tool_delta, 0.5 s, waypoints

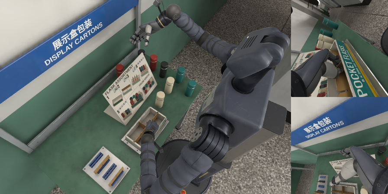R -8 675 757, -45 51 -73, -65 37 66, 96, tips 15 -12 123, 21 106 124, 4 106 125, -13 107 122, -28 104 102. L 73 1145 476, -27 90 33, -62 10 -78, 0, tips 15 -40 123, 24 -51 125, 6 -51 124, -11 -43 56, -22 -41 51. Base. Camera 2024, 3 85 53, 100 -4 0

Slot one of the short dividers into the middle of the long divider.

R500502500500500500500t500500500 L501501500500500500500t501489497i498506498m499505498r501501500l501501501 B500500499
